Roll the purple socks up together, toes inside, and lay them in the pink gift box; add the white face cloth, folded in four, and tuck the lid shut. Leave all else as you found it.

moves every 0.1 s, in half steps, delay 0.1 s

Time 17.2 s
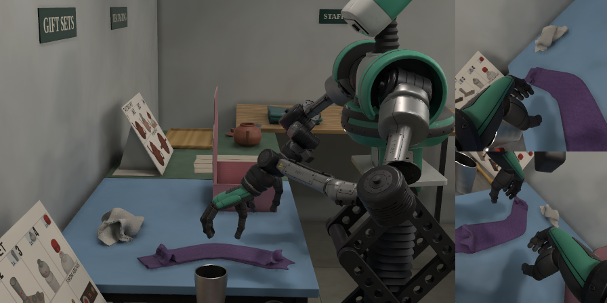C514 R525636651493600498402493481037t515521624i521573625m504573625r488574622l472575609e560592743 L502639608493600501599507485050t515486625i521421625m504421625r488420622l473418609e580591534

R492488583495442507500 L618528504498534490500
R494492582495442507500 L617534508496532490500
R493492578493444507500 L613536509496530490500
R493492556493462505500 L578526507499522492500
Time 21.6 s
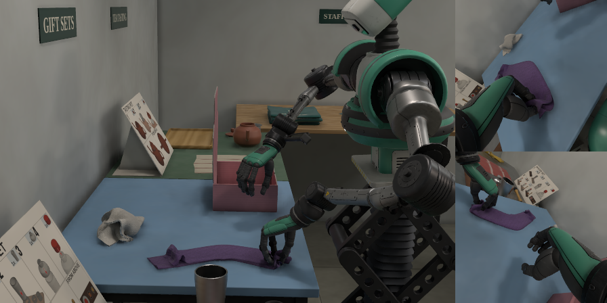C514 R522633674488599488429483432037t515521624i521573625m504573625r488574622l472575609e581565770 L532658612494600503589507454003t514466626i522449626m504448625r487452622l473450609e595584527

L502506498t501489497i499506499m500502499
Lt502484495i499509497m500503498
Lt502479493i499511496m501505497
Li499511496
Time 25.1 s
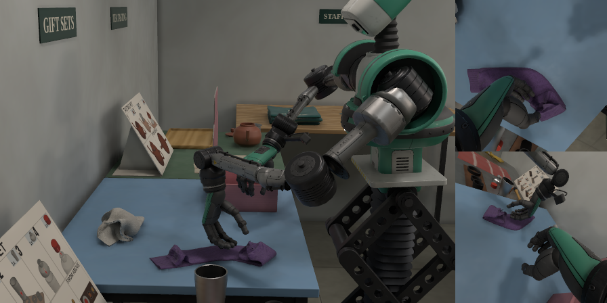C514 R522633674488599488429483432037t515521624i521573625m504573625r488574622l472575609e581565770 L508648624565569467561427469036t515479624i521427625m504427625r487427622l472425609e547594568

L530466485527500552500t500503500i500497500m500497500r500497500l500497500
L549480475527500552500t500508500i500493500m500492500r500493500l500493500
L564490469527500552500
L583504461527500552500
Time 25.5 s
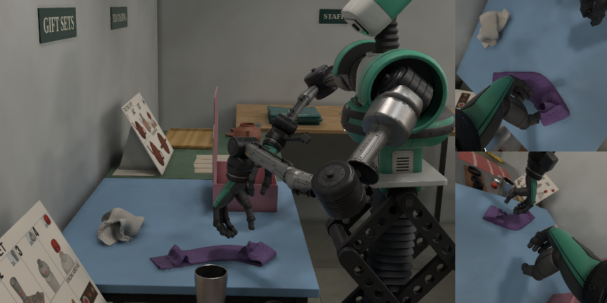C514 R522633674488599488429483432037t515521624i521573625m504573625r488574622l472575609e581565770 L512642622535592482582461459043t515482624i521424625m504424625r487423622l472421609e561594548

L592512458527500552500i500498500
L590516458526502546500
L583516461523502541500
L566514470518502531500
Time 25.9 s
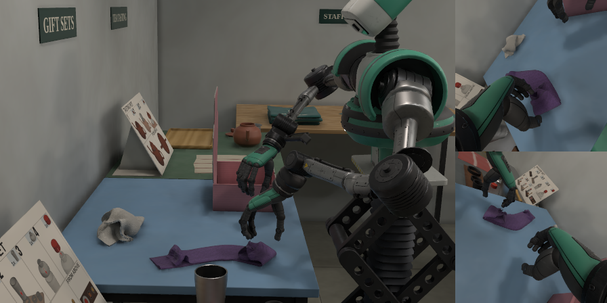C514 R522633674488599488429483432037t515521624i521573625m504573625r488574622l472575609e581565770 L527644614500600499589500455052t515487624i521420625m504419625r487420622l472418609e586583527

L540508485511502518500
L513504496
hold
hold
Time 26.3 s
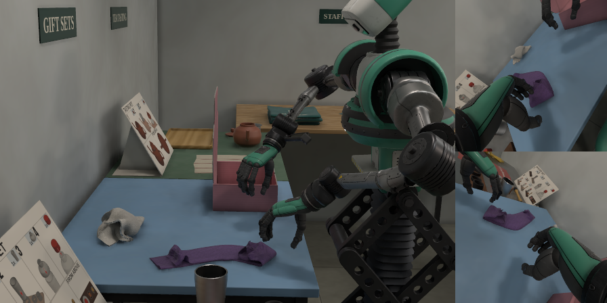C514 R522633674488599488429483432037t515521624i521573625m504573625r488574622l472575609e581565770 L535645611484598508587518455052t515487624i521420625m504419625r487420622l472418609e595572521

hold
hold
L492504503
L474516515
L461526523
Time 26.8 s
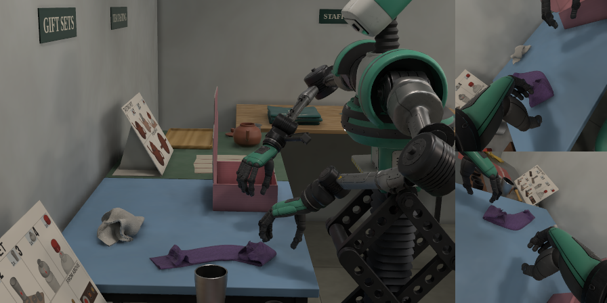C514 R522633674488599488429483432037t515521624i521573625m504573625r488574622l472575609e581565770 L535646611484598508588517455052t515487624i521420625m504419625r487420622l472418609e595573522

L458532526
L463534521
L476540514
L487538508
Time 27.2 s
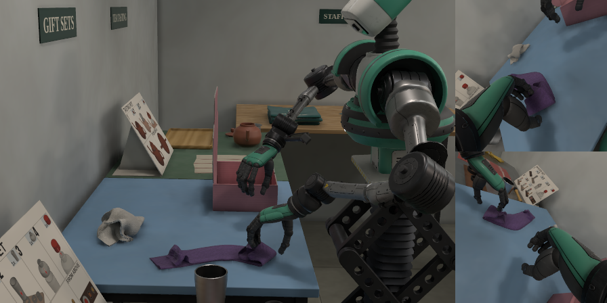C514 R522633674488599488429483432037t515521624i521573625m504573625r488574622l472575609e581565770 L527652616485599508588517455052t515487624i521420625m504419625r487420622l472418609e592584527

L496526503
L500512500
L500504500
L500502500t500495500i500505500m500504500r500505500l500504500
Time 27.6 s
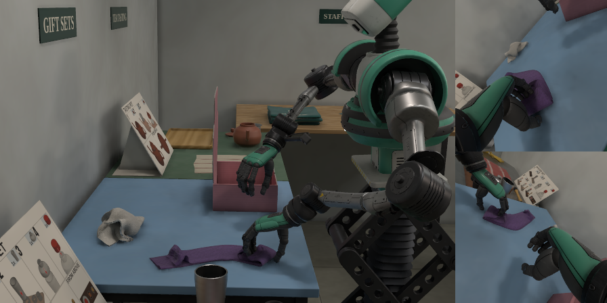C514 R522633674488599488429483432037t515521624i521573625m504573625r488574622l472575609e581565770 L525657617485599508588517455052t515487624i521420625m504419625r487420622l472418609e592588529

Lm500505500l500505500
Lt500495500i500505500m500505500r500505500l500505500
Lt500496500i500504500m500505500r500505500l500505500
Lt500496500i500504500m500505500r500505500l500505500
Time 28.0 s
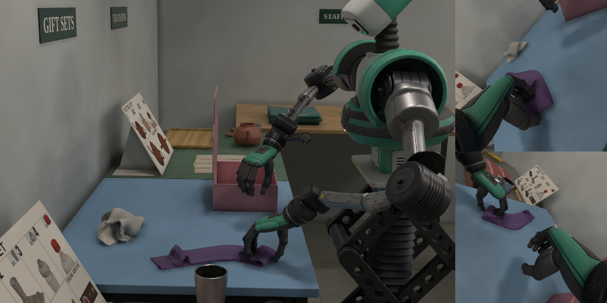C514 R522633674488599488429483432037t515521624i521573625m504573625r488574622l472575609e581565770 L525657617485598508588517455044t515483624i521424625m504424625r487424622l472422609e592588529

Li500504500m500505500r500506500l500505500
L500502500t500497500i500504500m500505500r500506500l500505500
L500504500t500496500i500504500m500505500r500506500l500505500
Li500504500m500505500r500506500l500505500
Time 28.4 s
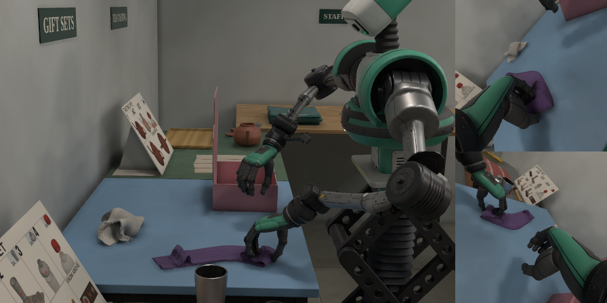C514 R522633674488599488429483432037t515521624i521573625m504573625r488574622l472575609e581565770 L525657617485598508588517455035t515479624i521429625m504429625r487431622l472429609e592588529

Lt500496500i500504500m500505500r500506500l500505500
L500504500t500496500i500504500m500505500r500506500l500505500
Lt500496500i500504500m500505500r500506500l500506500
Lt500496500i500504500m500505500r500506500l500506500
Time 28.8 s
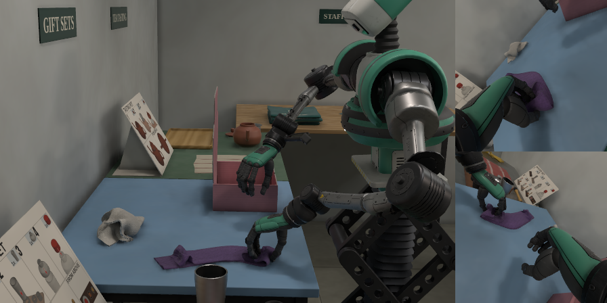C514 R522633674488599488429483432037t515521624i521573625m504573625r488574622l472575609e581565770 L525658617484598508588518455026t515475624i521433625m504434625r487439622l472435609e592589530

Lt500496500i500505500m500506500r500506499l500506500
Lt500495500i500505500m500506500r500506499l501506500
Lt500495500i500505500m500506500r500506500l501506500
Lt500495500i500505500m501506500r500505500l500506500
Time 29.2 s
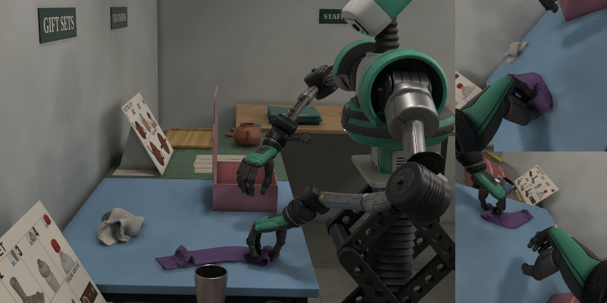C514 R522633674488599488429483432037t515521624i521573625m504573625r488574622l472575609e581565770 L525657617484598508588518455017t515471624i521438625m503440626r487446622l472442609e592589530

L502506498t500494500i500506500m501506500r500505500l500506500
Lt500494500i500506500m500501500r500504500l500505500
L502506498t500493499i500507499m500500499
Lt500491499i500508499
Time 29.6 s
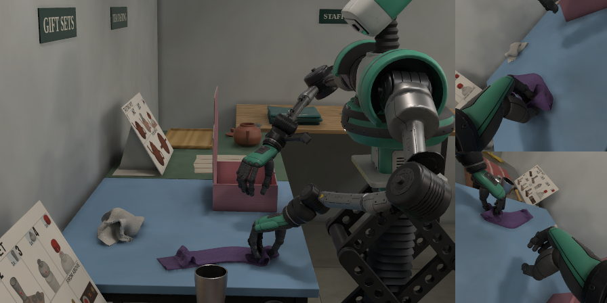C514 R522633674488599488429483432037t515521624i521573625m504573625r488574622l472575609e581565770 L525657617484598508587518455009t515467625i521443626m504443626r487451622l472450610e592589530

L502504498t500494499i500505499m500501500r501500499l500499500
Lt500491497i499507497m500503499
Lt501484495i499510496m500506499r500501499
Lt501481494i499512496m500507498
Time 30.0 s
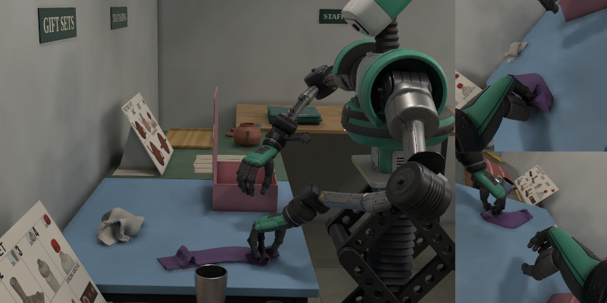C514 R522633674488599488429483432037t515521624i521573625m504573625r488574622l472575609e581565770 L525657617484598508588518455007t515465625i522444627m504443626r488451622l472450609e592588529

hold
Ll500501500
Lt501482494
hold
hold
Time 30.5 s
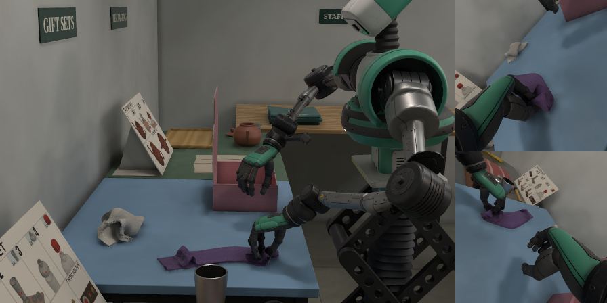C514 R522633674488599488429483432037t515521624i521573625m504573625r488574622l472575609e581565770 L525657617484598508588518455004t515464625i522445627m503444626r487452622l472451610e592588529

L529484483497500496500
L552464471497496492500
L543456476493488481500r501502500
L513462492488480468500m501505498
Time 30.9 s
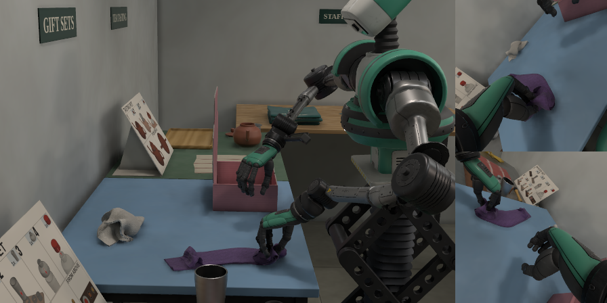C514 R522633674488599488429483432037t515521624i521573625m504573625r488574622l472575609e581565770 L531653613487599506589514457004t515464625i522445627m503445626r487452622l472451610e594583526

L489470504484476456500
L479474510482472452500
L473480511483472450500
L469484509488470451500
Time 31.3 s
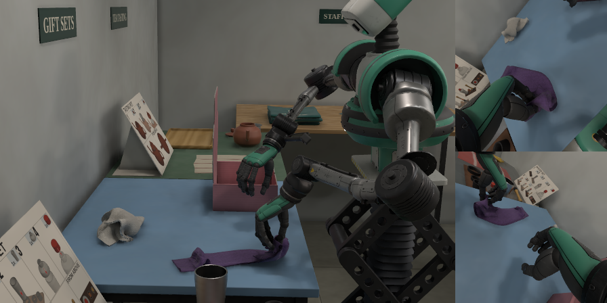C514 R522633674488599488429483432037t515521624i521573625m504573625r488574622l472575609e581565770 L531647614516599497595483473003t515464625i522445627m504445626r488453622l472451610e587588530

L463490508490468451500
L461496507492466453500
L458504505496466452500i498512496
L458512501498466452500
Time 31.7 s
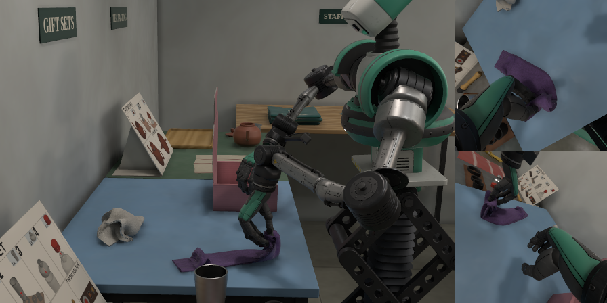C514 R522633674488599488429483432037t515521624i521573625m504573625r488574622l472575609e581565770 L525646615549587499587451495003t515464625i522445627m504445626r488453622l472451610e574598543

L459520497500466453500
L462526492502466453500m500505498
L463534488504466455500t502481494
L465536486507468456500t502482494
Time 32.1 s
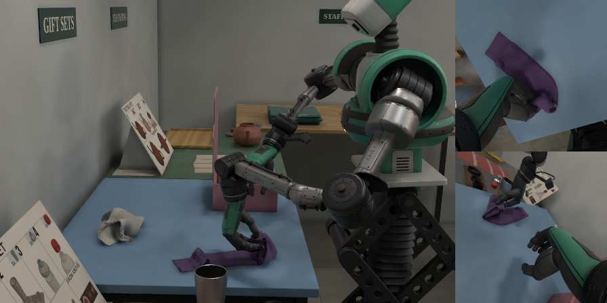C514 R522633674488599488429483432037t515521624i521573625m504573625r488574622l472575609e581565770 L518649615574566514565425512003t514464625i521446627m504445626r488453622l472451610e564601554

L476524488505478473500t502488495i499506497m500501498r499495500l499496500
L487506494502490489500t501500498i500494500m500494499r499485502l499490501
L495494497t501507499i500490499m500490500r500484500l500484500
L498492498t501509500i500489499m500490500r501490499
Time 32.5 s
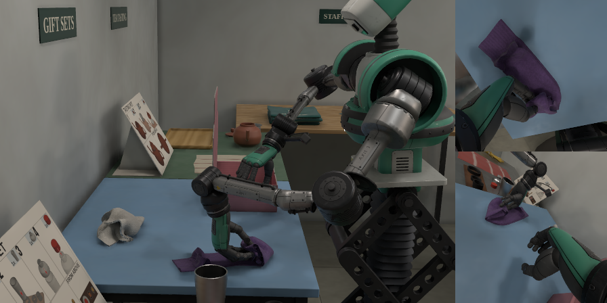C514 R522633674488599488429483432037t515521624i521573625m504573625r488574622l472575609e581565770 L514652614581552526549414516007t515464624i521443627m504442625r487444623l471444610e560602560

L497492496t500509500r501493499l501494499
L493492497t500502500i500499499m501500500r500498500l501497499
L476490492497500507500t500504500i500496500m500497500r500494500l500493500
L461488488496500511500t500507500i500493500m500493500r500491500l500490500
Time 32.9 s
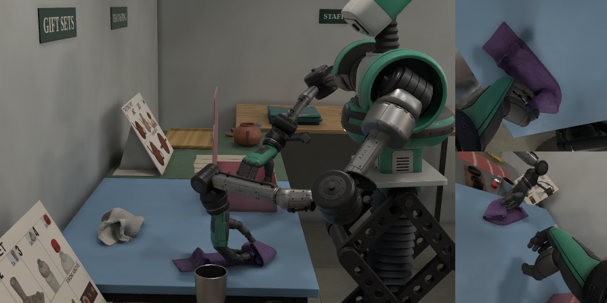C514 R522633674488599488429483432037t515521624i521573625m504573625r488574622l472575609e581565770 L513650613581553526550415516022t515472624i521435625m504435625r488435622l473434609e559601560

L457484487493500519500
L466478490493500528500
L483468495488502539500e512488463
L500460500486502547500
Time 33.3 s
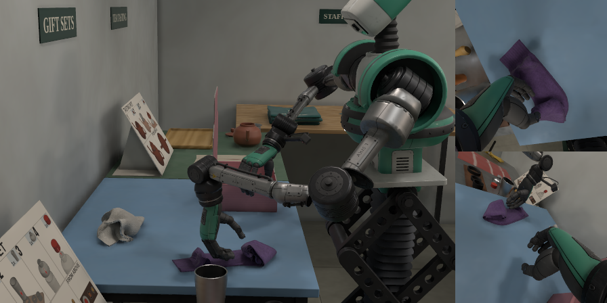C514 R522633674488599488429483432037t515521624i521573625m504573625r488574622l472575609e581565770 L505647611572565523562424520037t515479624i521428625m504427625r488426622l472425609e557599559

L517460505483502554500
L532466509484502558500t500503500i500497500m500497500r500498500l500497500
L551480515484506558500t500508500i500491500m500492500r500492500l500493500
L569494521486508557500m500492500
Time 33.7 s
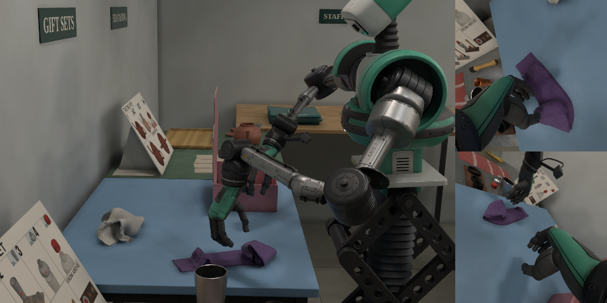C514 R522633674488599488429483432037t515521624i521573625m504573625r488574622l472575609e581565770 L507641611542590513586456527040t515481624i521426625m504425625r488425622l472423609e564598549

L588508525486510557500l500494500
L600516525488512557500
L606520528487514555500t500501500
L598520528487512553500e556516492
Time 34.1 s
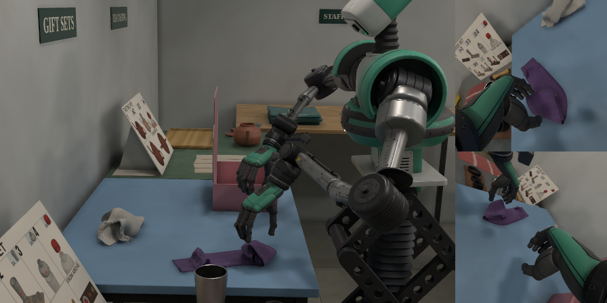C514 R522633674488599488429483432037t515521624i521573625m504573625r488574622l472575609e581565770 L523643616504600501597496523053t515487624i521419625m504419625r488419622l472416609e577598541

L564514519492508536500
L526506508
hold
hold
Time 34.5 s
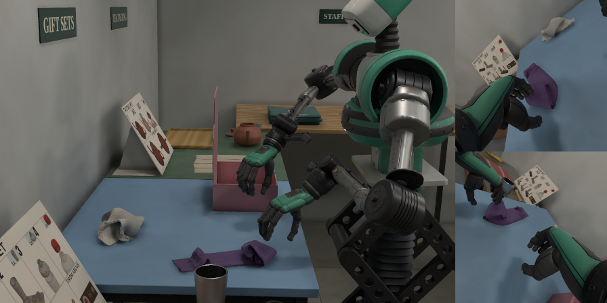C514 R522633674488599488429483432037t515521624i521573625m504573625r488574622l472575609e581565770 L533645619483599497597517519054t515487624i521419625m504419625r488418622l472416609e584600541

hold
hold
L500500500500502500500
L493506495500514500500
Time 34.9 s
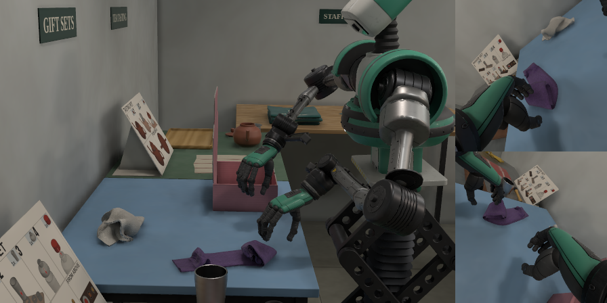C514 R522633674488599488429483432037t515521624i521573625m504573625r488574622l472575609e581565770 L533645619484599497597517519054t515487624i521419625m504419625r488418622l472416609e584600541

L485514493500528500500
L480518489500536500500
L480516489500538500500
L482516489500538498500
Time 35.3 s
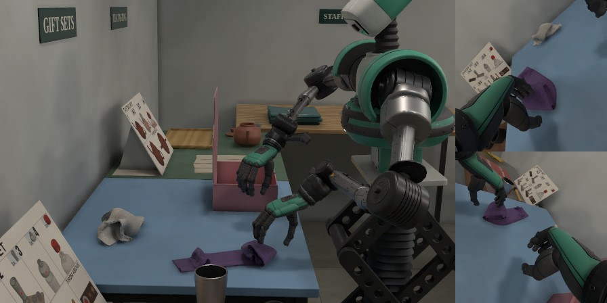C514 R522633674488599488429483432037t515521624i521573625m504573625r488574622l472575609e581565770 L530648617483599499599517500054t515487624i521419625m504419625r488418622l472416609e584595536

L482516489502538500500
L482520491502534500500
L485524493502528500500
L487532496500516500500
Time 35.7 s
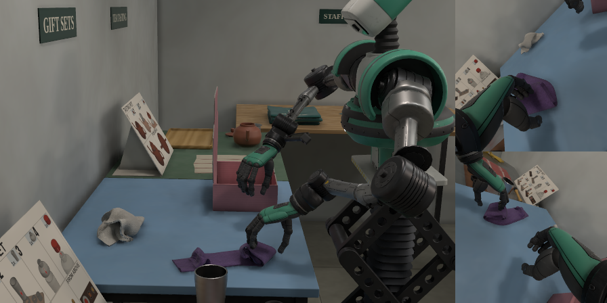C514 R522633674488599488429483432037t515521624i521573625m504573625r488574622l472575609e581565770 L526652616484599504596516476054t515487624i521419625m504419625r488418622l472416609e585586529

L492538499500506500500
L496530503
hold
L500502500
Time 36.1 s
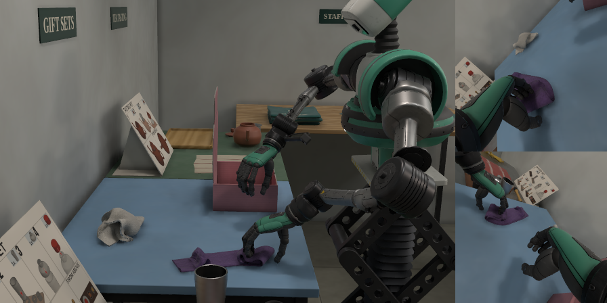C514 R522633674488599488429483432037t515521624i521573625m504573625r488574622l472575609e581565770 L525657616484599505594517471054t515487624i521419625m504419625r488418622l472416609e584586530

Lt500497500i500503500m500502500r500503500l500503500
Lt500494500i500505500m500504500r500505500l500505500
Li500505500r500505500l500505500
L502502500t500496500i500505500m500504501r500505500l500505500
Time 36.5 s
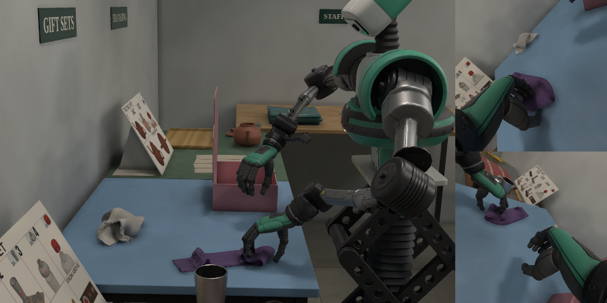C514 R522633674488599488429483432037t515521624i521573625m504573625r488574622l472575609e581565770 L525657616484599505594517471047t515484624i521421625m504421624r488422622l472420609e585586530

Lt500497500i500505500m500504501r500505500l500505500
Lt500497500i500505500m500504500r500506500l500505500
Lt500497500i500505500m500505500r500506500l500505500
Lt500497500i500505500m500505500r500506500l500505500
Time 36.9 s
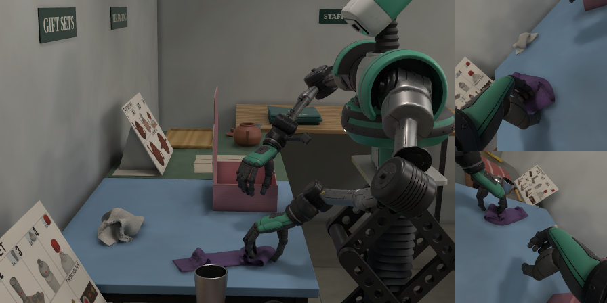C514 R522633674488599488429483432037t515521624i521573625m504573625r488574622l472575609e581565770 L525657616484599505594517471039t515480624i521426625m504425625r488428622l472426609e585586530

Lt500496500i500505500m500504500r500506500l500505500
Li500505500m500505500r500506500l500505500
Lt500496500i500506500r500506500l500505500
Lt500496500i500506500m500504500r500506499l500505500
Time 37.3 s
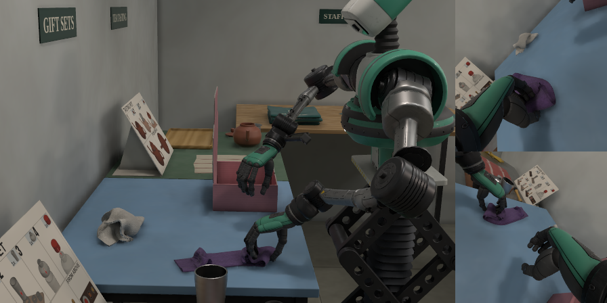C514 R522633674488599488429483432037t515521624i521573625m504573625r488574622l472575609e581565770 L525657616484599505594517471031t515476624i521430626m504430625r488435622l472432609e585586530

Lt500496500i500506499m500504500r500506499l500505500
Lt500496500i500507499m500504500r500506500l500505500
Lt500496500m500504500r500505500l500505500
Lt500496500i500505500m500504501r500505500l500505500
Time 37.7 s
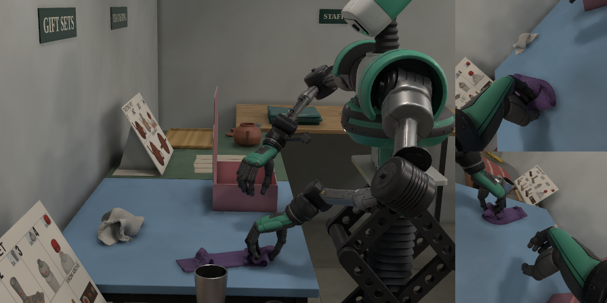C514 R522633674488599488429483432037t515521624i521573625m504573625r488574622l472575609e581565770 L525657616484599505594517471021t515472624i521436625m504435625r488442622l472439609e585586529

Lt500495500i500505500m500504501r500506500l500505500
Lt500495500i500505500m500504500r500506500l500506500
L502506498t500495500i500506500m500505500r500506500l501506500
Lt500494500i500507500m500505500r500506499l501506500
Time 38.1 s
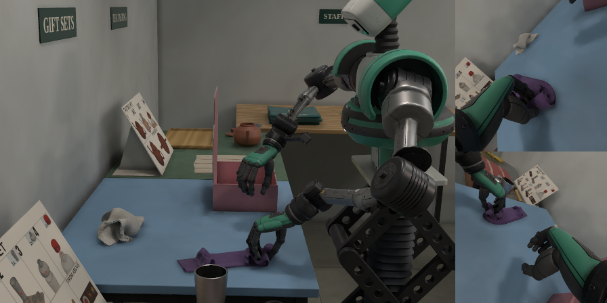C514 R522633674488599488429483432037t515521624i521573625m504573625r488574622l472575609e581565770 L525657616483599505594517471014t515468625i521439626m504439625r487448622l472445609e584586529

L502504498t499493500i500508499m500505500l501505500
L504504497500500498500t499492500i500505499m500506500l500503500
Lt500496499m500506500
Lm500507499
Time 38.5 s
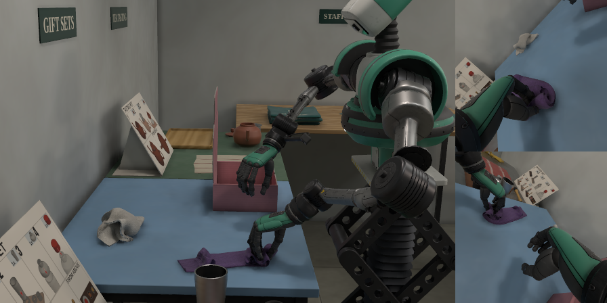C514 R522633674488599488429483432037t515521624i521573625m504573625r488574622l472575609e581565770 L525657616483598505594517471008t515466626i522442627m504443626r487452622l473451609e584586529

Lt500488497i499507498m501503498r501500500l500499500
Lt500482495i499510497m501503497
L502504498t501477493i499512496m501505497
Lt501478493
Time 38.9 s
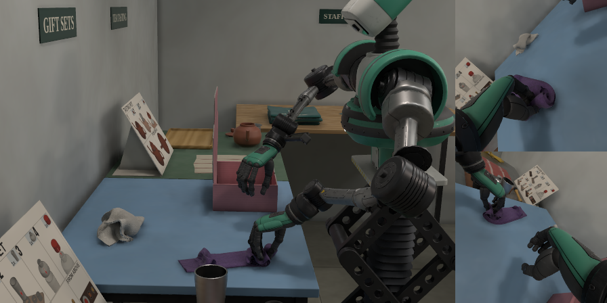C514 R522633674488599488429483432037t515521624i521573625m504573625r488574622l472575609e581565770 L525657616484599505594517471006t516465626i521443627m504444626r488451622l473450609e585586529

L502504500r499501500
hold
Lr500501499
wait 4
L532482488499498496500
L555462480499496492500
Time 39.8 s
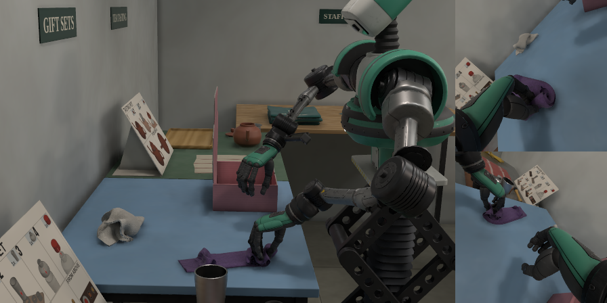C514 R522633674488599488429483432037t515521624i521573625m504573625r488574622l472575609e581565770 L525656616484599505594517471005t516464626i522443627m504444626r487451622l472450609e585586529

L544454484494490479500
L511458496489486461500
L485464505487482449500
L473470507488480443500
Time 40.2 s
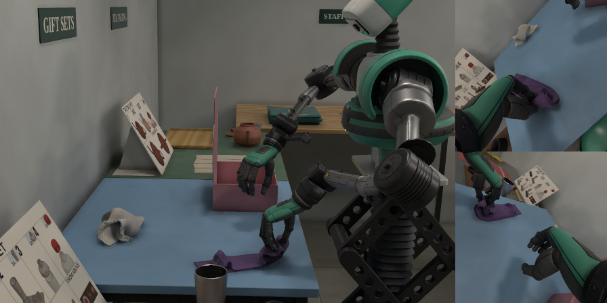C514 R522633674488599488429483432037t515521624i521573625m504573625r488574622l472575609e581565770 L532648613502600500597498477005t515464626i522443627m504444626r488451622l472450609e585582527

L465480508490478443500
L461486507492478443500
L456496506494476442500e429524557
L452504504496474442500
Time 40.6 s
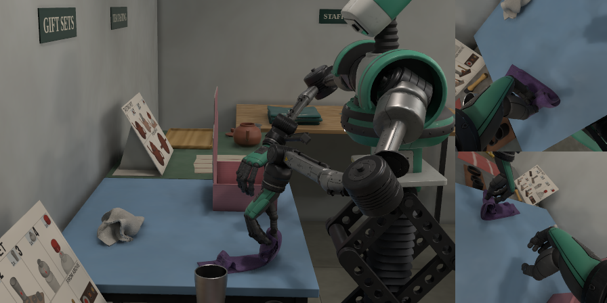C514 R522633674488599488429483432037t515521624i521573625m504573625r488574622l472575609e581565770 L527645614540592498591460493005t515464626i522444627m504444626r488451622l472450609e571587535

L452516502498474443500
L453530498501476445500
L454542492503476445500
L458548489505476448500r500501500
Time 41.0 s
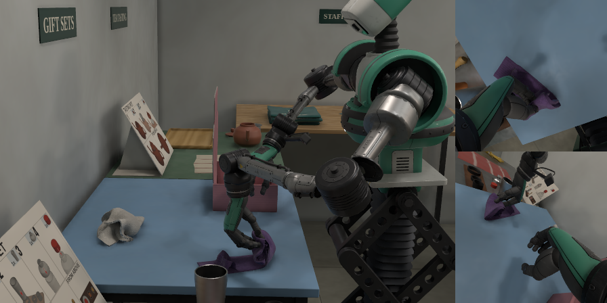C514 R522633674488599488429483432037t515521624i521573625m504573625r488574622l472575609e581565770 L519648615572569507568427506004t515464626i522444626m504445626r488451622l472450609e559592547

L472532491504484467500t501486495i499506497m500501498r500497500l499496500
L485510495500492488500t501499498i499497499m500495500r500492500l499491500
L493494497t501507499i500490500m500490500r500481501l500487500
L498492498t501509499i500490499m500491500r500486500l500488500
